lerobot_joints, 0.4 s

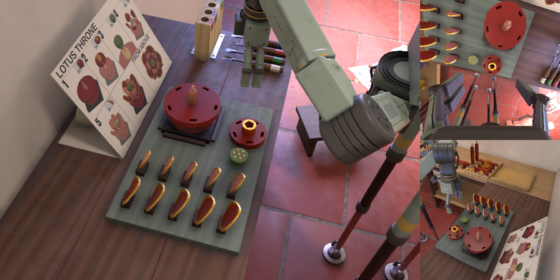R joints -72 117 59 115 51 103 112, 569 20 282, 0 0 -100, 23 -97 0, 101. Torso joints 606. Base. Camera 486 835 971, 13 -63 -76, -97 -26 5
{"j1.pos": -72.3, "j2.pos": 117.1, "j3.pos": 58.6, "j4.pos": 115.2, "j5.pos": 51.3, "j6.pos": 103.2, "j7.pos": 111.6, "grip.pos": 84, "t1.pos": 605.8, "forward.pos": 0.0, "left.pos": 0.0, "turn_left.pos": 0.0}

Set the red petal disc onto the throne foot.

{"j1.pos": -73.0, "j2.pos": 110.7, "j3.pos": 67.6, "j4.pos": 129.4, "j5.pos": 60.2, "j6.pos": 92.7, "j7.pos": 64.5, "grip.pos": 47, "t1.pos": 606.9, "forward.pos": -0.1, "left.pos": 0.1, "turn_left.pos": 0.0}
